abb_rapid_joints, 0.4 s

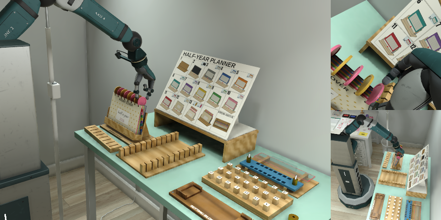R joints 95 35 88 33 -7, 17 -601 197, -5 24 -97, 1 -97 -24, 23, tips 15 20 124, 15 74 125, 6 43 73. Torso joints 674. Base. Camera -1007 161 603, 71 -62 -34, -64 -77 5
MoveAbsJ [95.1,35.3,88.5,33.0,-6.7], vmax, fine, tool0;
g_MoveTo 23.3;
Set_thumb [15.1,20.3,124.2];
Set_index [15.2,73.9,125.3];
Set_middle [6.1,43.3,73.3];
Set_torso [674.0];
Set_base [0.0,0.0,0.0];

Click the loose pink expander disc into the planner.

MoveAbsJ [95.1,36.2,87.5,33.1,-6.6], vmax, fine, tool0;
g_MoveTo 15.0;
Set_thumb [15.2,25.8,124.2];
Set_index [15.3,67.5,125.3];
Set_middle [6.1,43.2,74.6];
Set_base [-0.2,0.0,0.0];
